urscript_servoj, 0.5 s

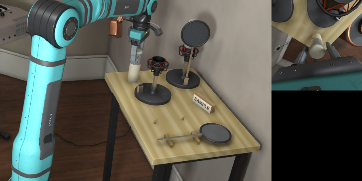R joints -48 4 99 0 77 -98, 487 474 122, 0 0 -100, -56 -83 0, 62. Camera 50 -1130 944, 23 83 -51, 97 -20 12
servoj([-0.8371, 0.0770, 1.7237, 0.0037, 1.3406, -1.7166])
rq_move(110)

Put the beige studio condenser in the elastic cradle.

servoj([-0.8370, 0.0809, 1.7488, 0.0038, 1.3125, -1.7168])
rq_move(203)
